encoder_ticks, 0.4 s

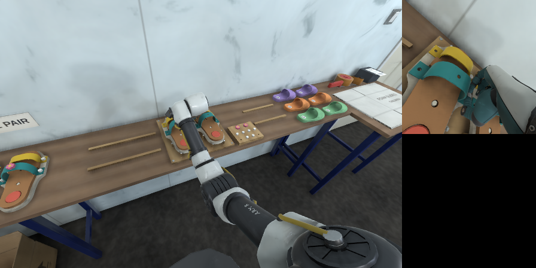R joints 44 6 76 -5 -77 5, 650 -317 39, -1 -11 -99, 99 -17 1, 3, tips 18 32 106, 19 55 108, 7 44 68, -10 42 60, -22 40 54. Torso joints 272. Base. Head -30 40. Camera 113 -45 583, 60 -38 -71, -49 -87 5
2546,2121,2910,1994,1167,2102,3,18,32,106,19,55,108,7,44,68,-10,42,60,-22,40,54,272,0,0,2048,1711,2503

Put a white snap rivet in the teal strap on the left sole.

2539,2119,2907,1991,1177,2104,1,17,33,106,19,53,106,7,44,67,-10,42,60,-21,40,54,272,0,0,2048,1712,2504
